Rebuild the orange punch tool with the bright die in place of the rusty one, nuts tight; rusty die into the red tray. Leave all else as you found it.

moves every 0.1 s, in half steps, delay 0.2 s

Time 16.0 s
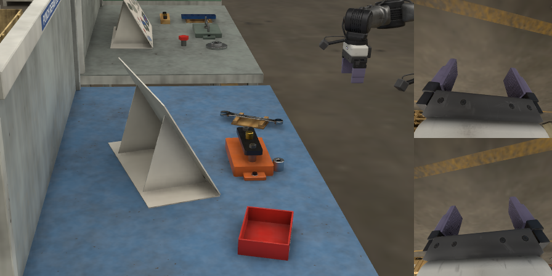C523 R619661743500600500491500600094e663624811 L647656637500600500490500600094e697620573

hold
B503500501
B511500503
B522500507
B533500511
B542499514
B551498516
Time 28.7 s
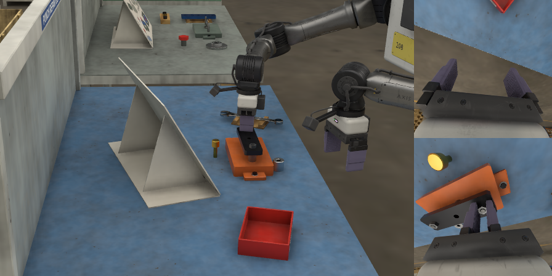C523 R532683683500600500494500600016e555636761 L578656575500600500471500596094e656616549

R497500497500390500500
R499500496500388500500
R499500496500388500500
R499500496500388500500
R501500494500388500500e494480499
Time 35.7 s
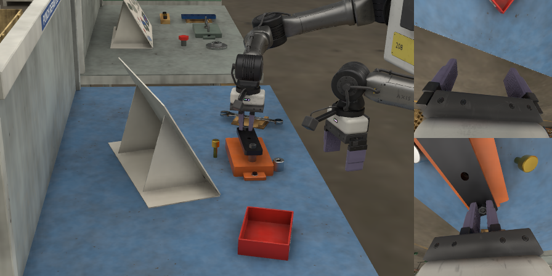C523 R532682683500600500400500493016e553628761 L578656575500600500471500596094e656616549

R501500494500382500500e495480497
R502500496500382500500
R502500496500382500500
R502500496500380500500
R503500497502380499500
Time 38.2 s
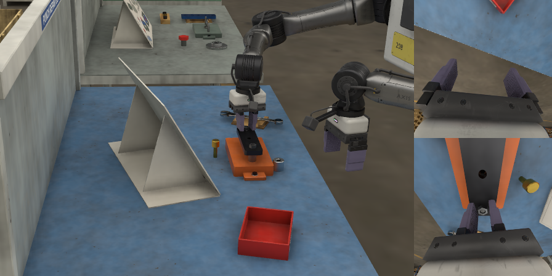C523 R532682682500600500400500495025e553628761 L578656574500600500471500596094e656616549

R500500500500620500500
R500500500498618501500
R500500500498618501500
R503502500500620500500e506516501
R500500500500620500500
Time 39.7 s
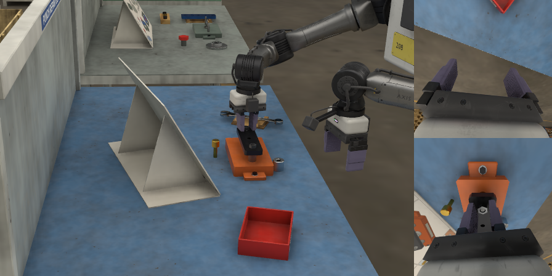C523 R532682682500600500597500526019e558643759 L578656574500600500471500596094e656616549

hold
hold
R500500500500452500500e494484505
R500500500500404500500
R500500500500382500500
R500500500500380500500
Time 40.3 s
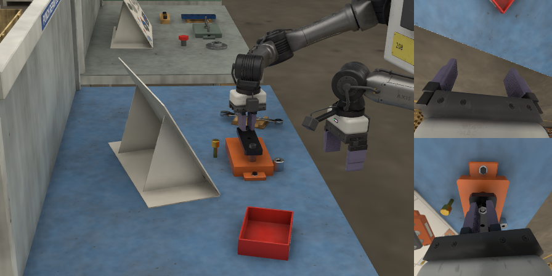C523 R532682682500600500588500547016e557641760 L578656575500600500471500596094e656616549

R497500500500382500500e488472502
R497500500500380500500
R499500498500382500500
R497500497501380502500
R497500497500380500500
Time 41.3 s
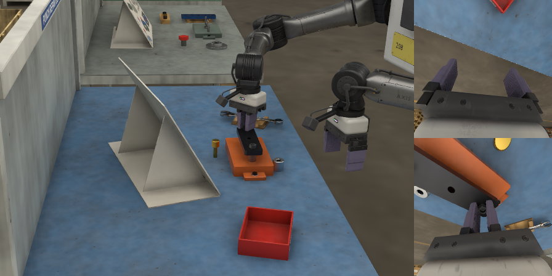C523 R532682683500600500411500546016e553630761 L578656575500600500471500596094e656616549

R501500494500380500500
R501500494500380500500
R501500494500380500500
R503500495500380500500
R503500495500380500500e496482498
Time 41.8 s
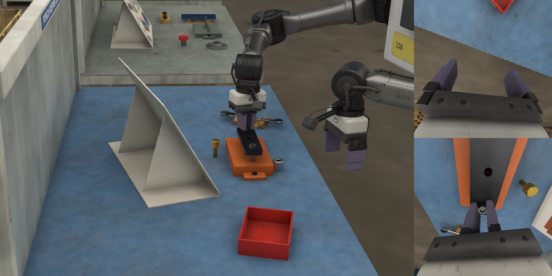C523 R531682683500600500412500452016e552626761 L578656575500600500471500596094e656616549

R503500495500380500500
R505500496502380499500
R505500496502380499500
R503500497500380497500
R503500497500388497510e496484495
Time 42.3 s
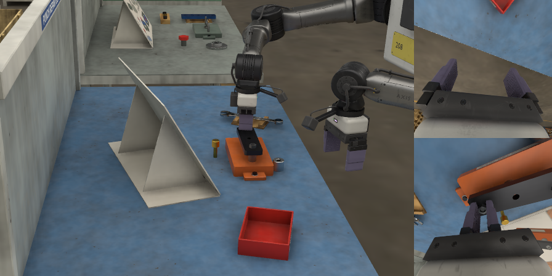C523 R531682683499600500513500401016e551622760 L578656575500600500471500596094e656616549

R504500499500430500509
R504500499500472500500
hold
R503500500500510500500
R498500501500550500500
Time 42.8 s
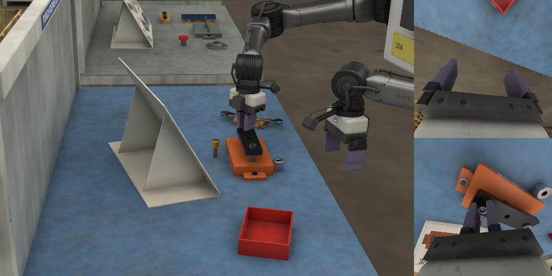C523 R532682682499600500571500430021e551620760 L578656574500600500471500596094e656616549

R498500501500594500500
R500502500500614500500
R502500499500618500500e502508499
R500500500500620500500
R499500498498618501500
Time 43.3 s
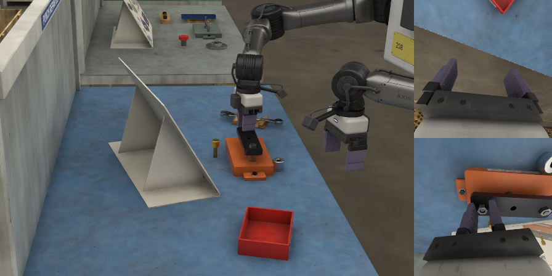C523 R532682682500600500511500401025e551623760 L578656574500600500471500596094e656616549

R500502500500618500500
R500500500500618500500e503510500
R500500500500620500500
R500498500498618501500
R500500500500618500500
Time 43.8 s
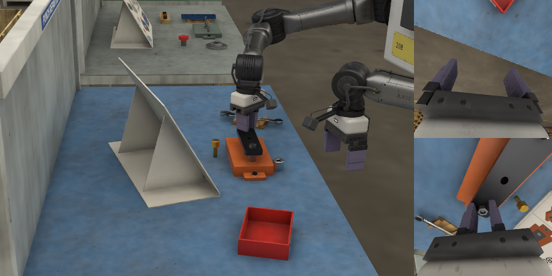C523 R532682682500600500417500444025e552626761 L578656574500600500471500596094e656616549

R500502500500620500500e504514502
R500500500500620500500
R500500500500618500500
R500500500500618500500
R500500500498620501500e504512502
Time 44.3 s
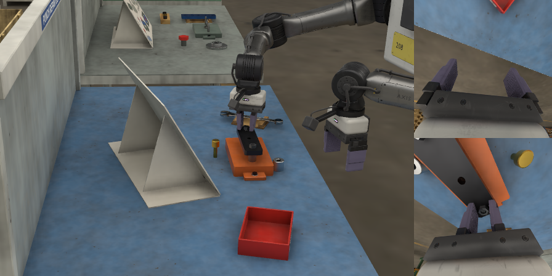C523 R532682682500600500412500548025e554631761 L578656574500600500471500596094e656616549

R500500500498620501500
R498500501500618500500
R500500500500618500500
R502500499500620500500
R500500500500620500500e506518498
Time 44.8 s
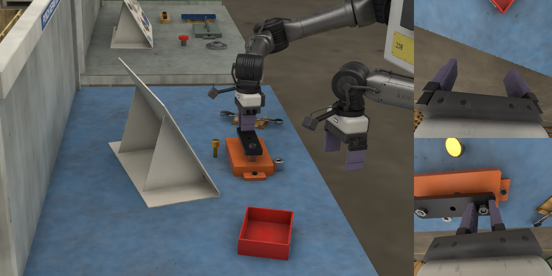C523 R532682682500600500491500600025e555634761 L578656575500600500471500596094e656616549

R500502500500618500500
R500500500498618501500
R502500499498610501475
R502500499500570500500
hold
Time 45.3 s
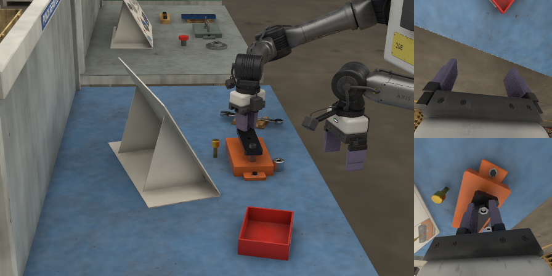C523 R532682682500600500589500545025e558642760 L578656574500600500471500596094e656616549

R498500501500504500500
hold
hold
R498500501500452500500e494482505
R498500501500404500500
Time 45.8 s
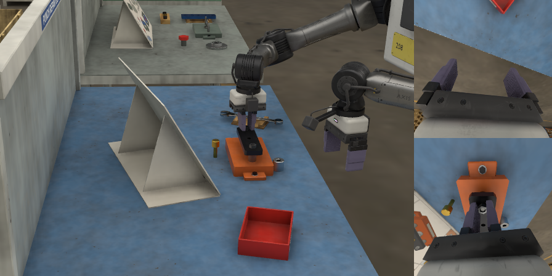C523 R532682682500600500597500525016e558643759 L578656574500600500471500596094e656616549

R498500501500382500500
R498500501500380500500
R497500500500380500500e490474503
R497500500500380500500
R497500500500380500500
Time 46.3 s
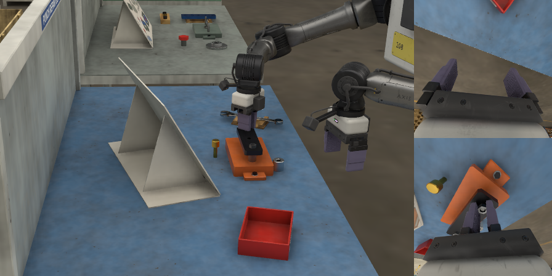C523 R532682682500600500542500591016e556636761 L578656575500600500471500596094e656616549

R496500498501380502500
R497500497501380502500
R496500495500380500500e493476501
R496500495500380500500
R498500494500380500500
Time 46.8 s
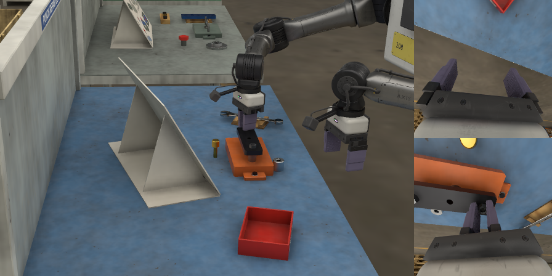C523 R532682683500600500448500585016e554633761 L578656575500600500471500596094e656616549

R498500494498380501500
R499500493498380501500
R499500493500380500500e495480497
R502500493500380500500
R502500493500378500500
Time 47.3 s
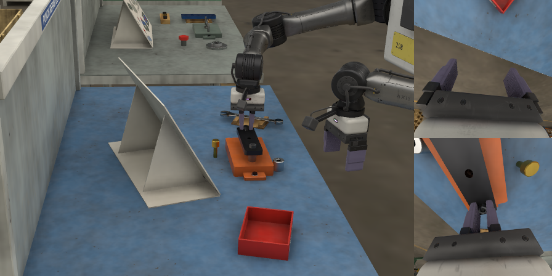C523 R532682683500600500401500483016e553627761 L578656575500600500471500596094e656616549

R502500493499380498500
R503500495499380498500e496482498
R503500495500380500500
R505500496500380500500
R505500496500380500500
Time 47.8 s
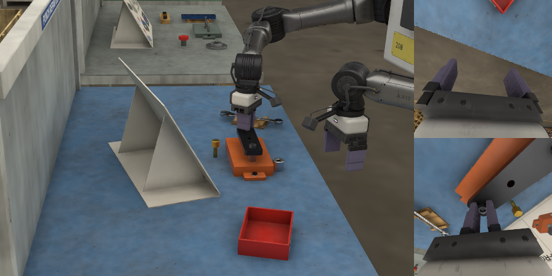C523 R531682683500600500470500405016e552623761 L578656575500600500471500596094e656616549

R506500498502380499500
R504500499502386499500e496484495
R504500499500428497500
R504500499500472497500
hold
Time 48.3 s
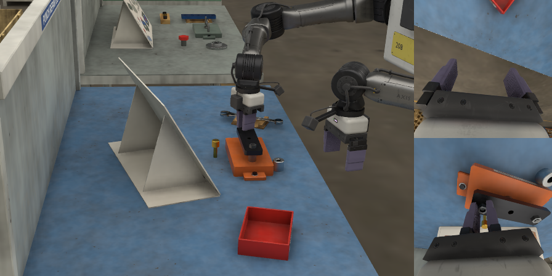C523 R531682682499600500567500425016e551620760 L578656574500600500471500596094e656616549

hold
R503500500500500500510
R503500500500498500509
hold
R503500500502510499500
R503500500500550500500
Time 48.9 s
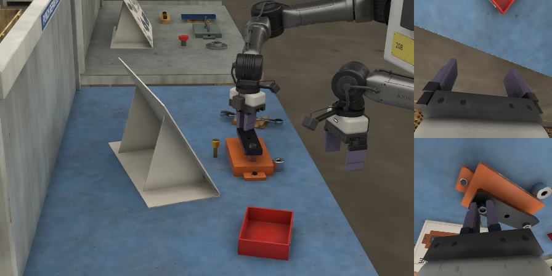C523 R531682682499600500571500429016e551620760 L578656574500600500471500596094e656616549

R502500499500592500500
R500500500500614500500
R500500500500618500500e503508503
R500502500498620501500
R500500500498620501500
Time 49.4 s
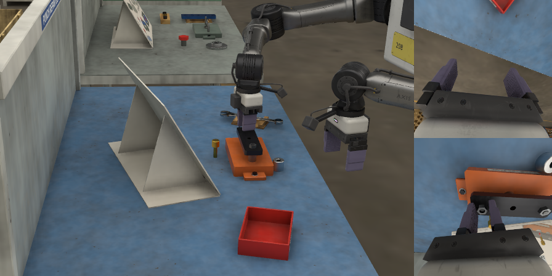C523 R532682682500600500512500401025e551622760 L578656574500600500471500596094e656616549

R500500500500620500500
R500500500500620500500e503510500
R500502500500618500500
R500500500500618500500
R500500500500618500500e503514500
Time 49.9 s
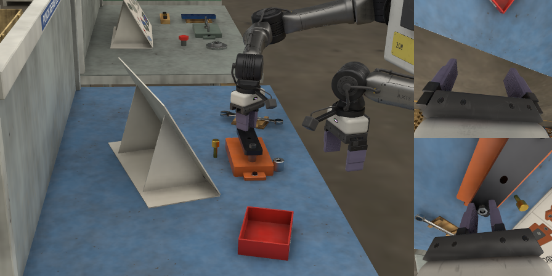C523 R532682682499600500417500444025e552626761 L578656574500600500471500596094e656616549

R502500499498620501500
R500498500498620501500
R500500500500618500500e504514499
R500502500500618500500
R500500500500618500500
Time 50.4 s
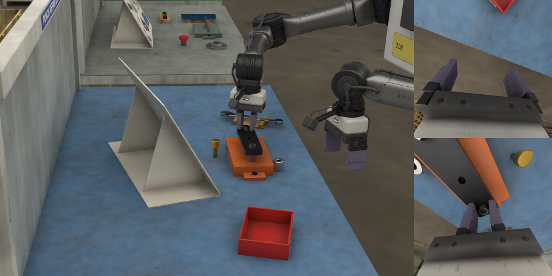C523 R532682682499600500412500548025e553630761 L578656575500600500471500596094e656616549

R500500500498618501500
R500500500500618500500e506516501
R500500500500620500500
R500500500500620500500
R500500500498618501500e507520499
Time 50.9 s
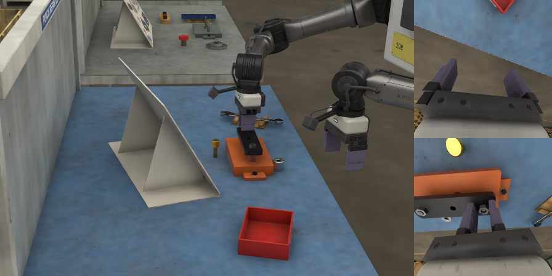C523 R532682682500600500502500600025e555635760 L578656575500600500471500596094e656616549

R500500500498618501500
R500500500500618500500
R502500499500610500475e509520495
R502500499500570500500
hold
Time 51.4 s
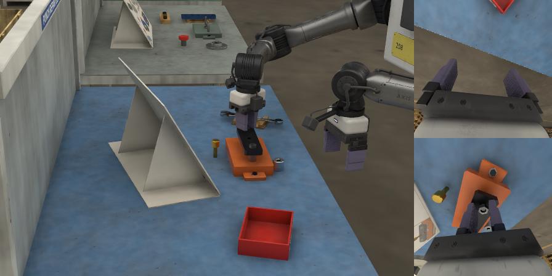C523 R532682682500600500589500545025e557641760 L578656575500600500471500596094e656616549

R498502501500504500500
R498500501500494500500
R500500500500456500500
R500500500500412500500
R500500500500392500500
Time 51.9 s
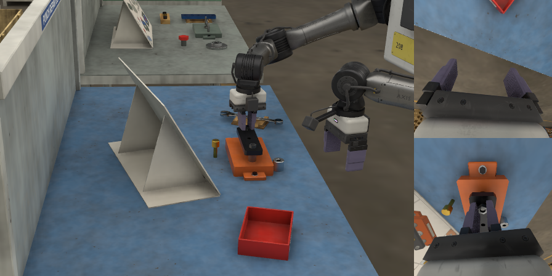C523 R532682682500600500595500530016e557641760 L578656574500600500471500596094e656616549

R500500500500390500500e489474506
R499500498500388500500
R499500498500388500500
R499500498500388500500
R499500498500388500500
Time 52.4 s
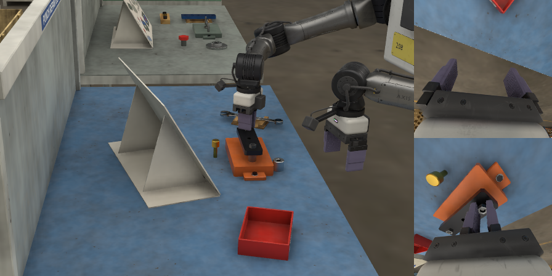C523 R532682683500600500527500596016e555635761 L578656575500600500471500596094e656616549

R497500497500388500500e493476501
R497500497500388500500
R497498497500388500500
R499498496500388500500
R499498496500390500500
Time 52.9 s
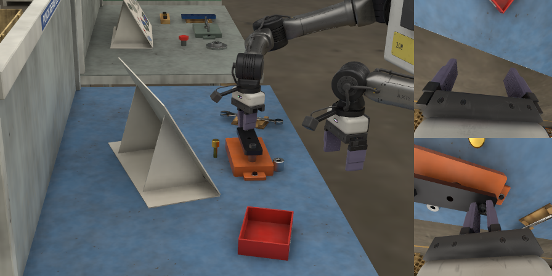C523 R532682683500600500432500573016e554630761 L578656575500600500471500596094e656616549

R499498496500388500500e493480495
R501498494500388500500
R501498494500388500500
R501498494500388500500
R501498494500388500500
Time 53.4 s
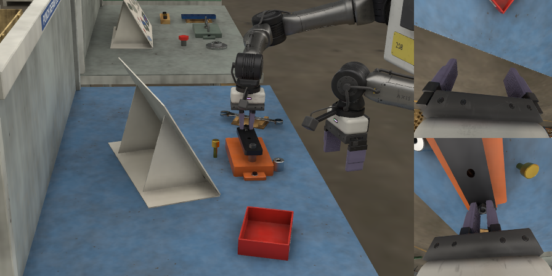C523 R532682683500600500402500480016e552626761 L578656575500600500471500596094e656616549

R503498495500388500500e496482498
R503498495500388500500
R503498495500388500500
R505498496500388500500
R503498497502388499500e496484495
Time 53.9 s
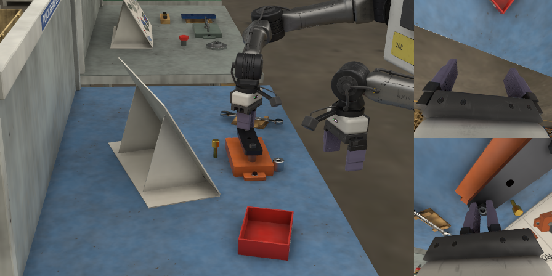C523 R531682683499600500456500410016e552623761 L578656575500600500471500596094e656616549

R503498497502394499500
R503494497500432500500
R503492497
R502492499499496498500
R500498500
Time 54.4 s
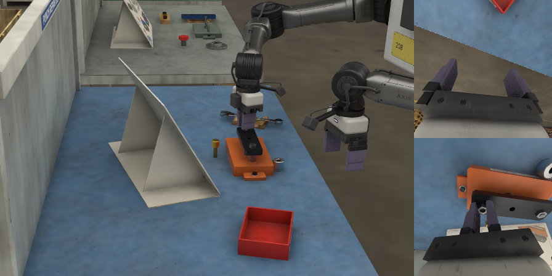C523 R531681682499600500543501410016e551620760 L578656575500600500471500596094e656616549

hold
hold
R501478504500514500500
R499456508500532500500
R496456517500562500500
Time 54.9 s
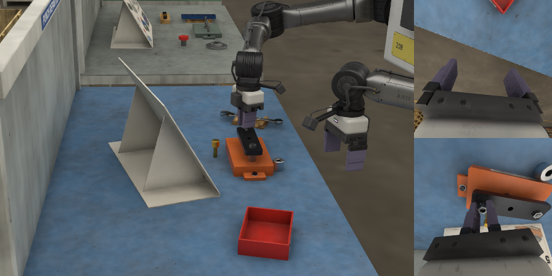C523 R532680682500600500544500410016e551620761 L578656574500600500471500596094e656616549

R496474524500588500500e501486523
R499488527500600500500
R499496527500604500500
R497502528502604499500
R497504528500604500500
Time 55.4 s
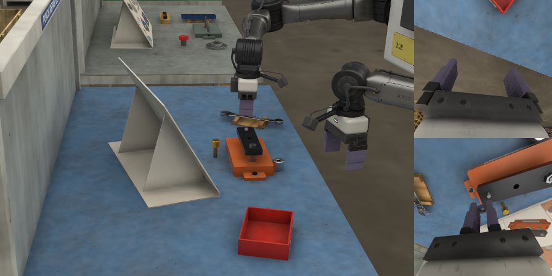C523 R531672688499600500477499403016e551617767 L578656575500600500471500596094e656616549

R497504528500604500500e506504526
R497504528500604500500
R496504527500604500500
R499506527500604500500
R499504527500604500500
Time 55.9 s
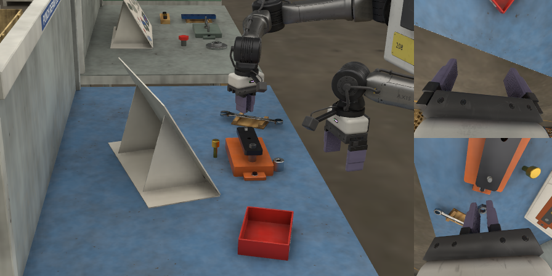C523 R530673695500600500407500464016e553620774 L578656575500600500471500596094e656616549

R497504528500604500500e509506526
R496504527500604500500e508506522
R496506527500606500500e509508524
R499510527500604500500e511514522
R497516528500604500500e512516524
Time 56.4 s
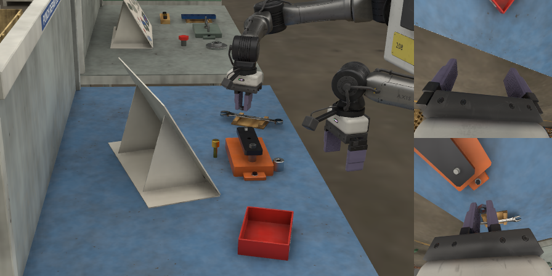C523 R530674702500600500417500555016e556622780 L578656575500600500471500596094e656616549

R498534525500598500500e512522518
R498556523500588500500
R499574514498554501500
R499584506
R500576500
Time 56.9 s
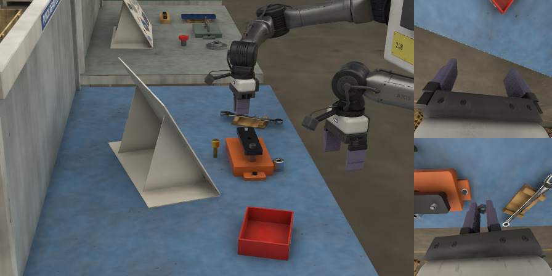C523 R529684709500600500488500599016e559630784 L578656574500600500471500596094e656616549

R502562499500500500500
R500542500
R500526500
hold
R500502500
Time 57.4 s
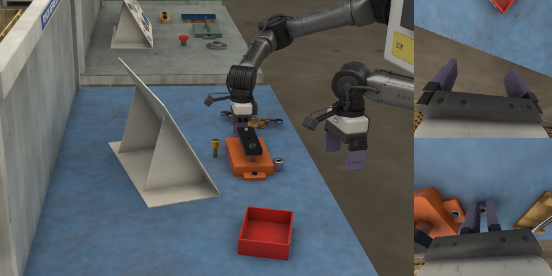C523 R529699709500600500492500600016e561636783 L578656574500600500471500596094e656616549

R500502500
hold
R500502500500500500516
hold
hold
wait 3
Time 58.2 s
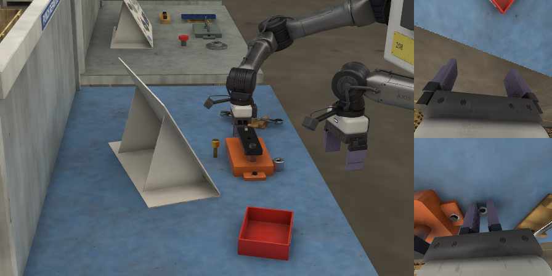C523 R529701709500600500492500600027e561637782 L578656574500600500471500596094e656616549

R500496500
R500476500
R500452500e491470508
R500426500
R499410498500502500500
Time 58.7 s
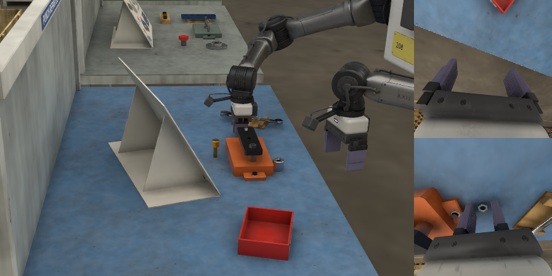C523 R529696709500600500491500600032e560634783 L578656574500600500471500596094e656616549

R501410479500512500500
R503424453500524500500
R507450424500536500500
R509476407500546500500
R511490400500550500500
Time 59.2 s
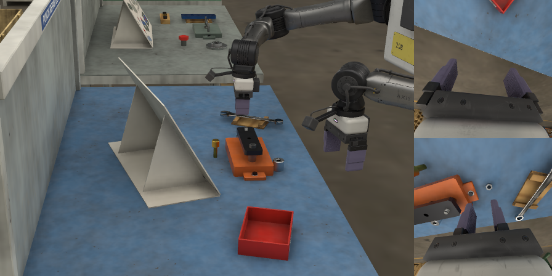C523 R530676700499600500508500600032e556627778 L578656575500600500471500596094e656616549

R510492399500552500500e485504406
R508492400500552500500e488498404
R508490400500550500500
R510490399500550500500
R510492401498550501500
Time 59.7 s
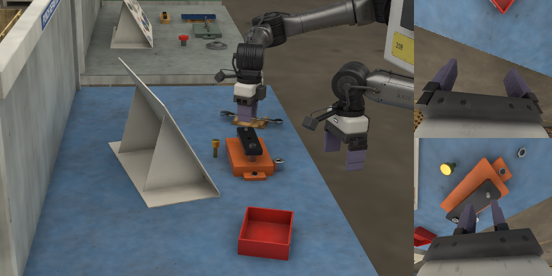C523 R532673674500600500552500585032e552628753 L578656575500600500471500596094e656616549

R509508407498548501500
R508524421498540501500
R506536451500526500500
R502536480
R499526498
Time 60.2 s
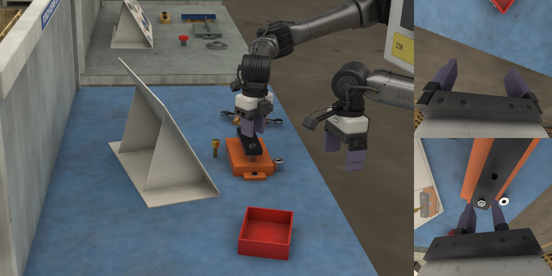C523 R534676652500600500580500560032e556631731 L578656574500600500471500596094e656616549

R498510501498500501500
hold
hold
hold
hold
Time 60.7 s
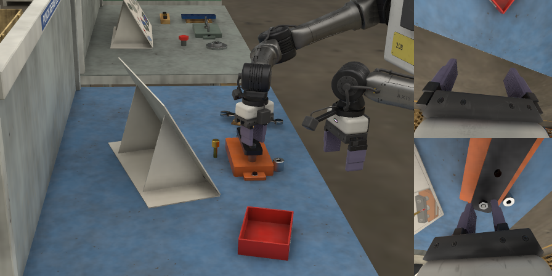C523 R534680652500600500581500559032e556633730 L578656575500600500471500596094e656616549

hold
R501512502500502500500
R501524502500504500468e502506499
R501520502
R500506500
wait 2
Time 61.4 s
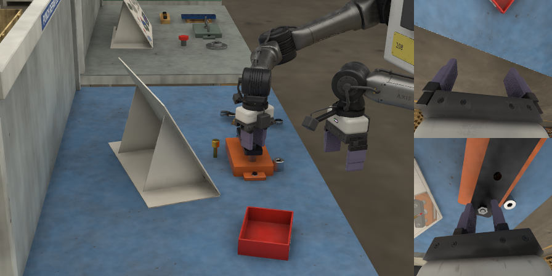C523 R535683652500600500582500558030e557634730 L578656575500600500471500596094e656616549

hold
hold
hold
R500500500500454500500
R500500500500408500500
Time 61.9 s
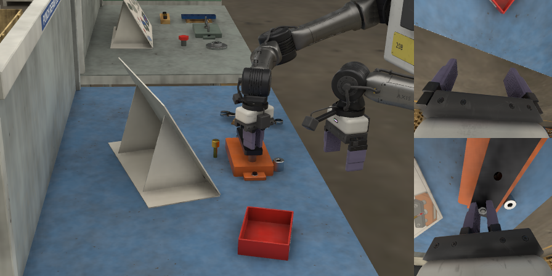C523 R534683652500600500582500557016e557634730 L578656574500600500471500596094e656616549

R500500500502388499500
R500500500502390499500e494480499
R500500500500390500500
R500500500500388500500
R500500500500388500500
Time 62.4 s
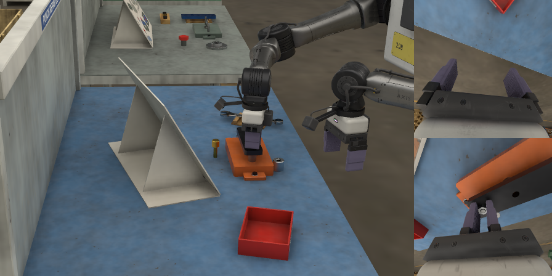C523 R534683652500600500502500600016e555630730 L578656575500600500471500596094e656616549

R500500500500388500500e496484501
R500500500500388500500
R500500500500388500500
R500500500500388500500
R500500500500388500500e496484498
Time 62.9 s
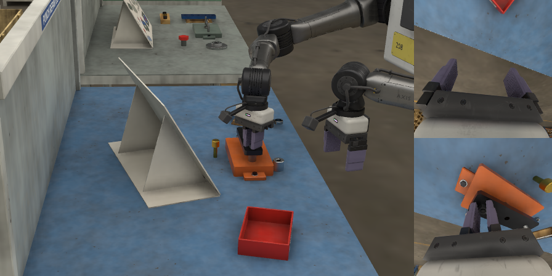C523 R534683652500600500416500554016e555627730 L578656574500600500471500596094e656616549

R500500500500388500500
R500500500500388500500
R500500500501388502500
R500500500501390502500
R500500500500388500500e497486497
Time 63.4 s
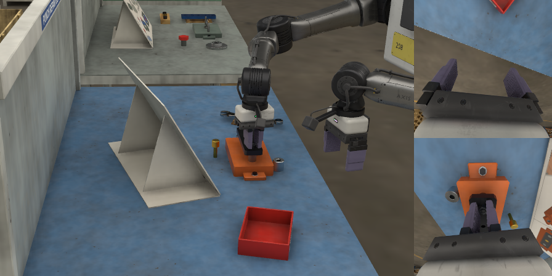C523 R534683652500600500411500455016e554624730 L578656574500600500471500596094e656616549

R500500500500388500500
R500500500500388500500
R500500500500388500500
R500500500500388500500
R500500500500388500500e497488497
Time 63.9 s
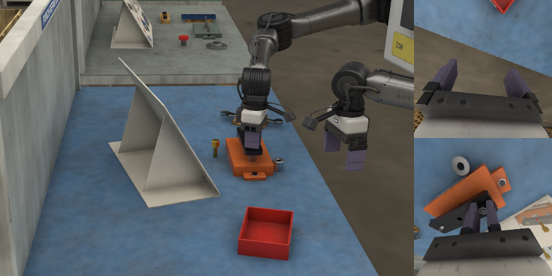C523 R534683652500600500492500400016e554622730 L578656574500600500471500596094e656616549

R500500500500388500500
R500500500500394500510
R500500500500434500509
R500500500500474500500
hold
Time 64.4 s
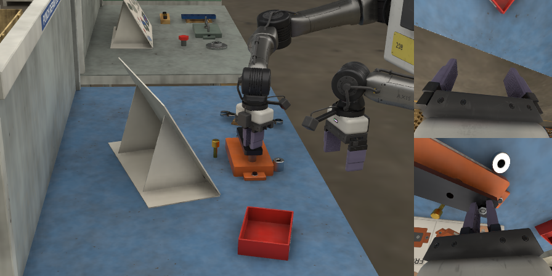C523 R534683652500600500573500431016e553620730 L578656574500600500471500596094e656616549

R500500500500510500500
R500500500500550500500
R500500500500592500500e500500500
R500500500500614500500
R500500500500620500500
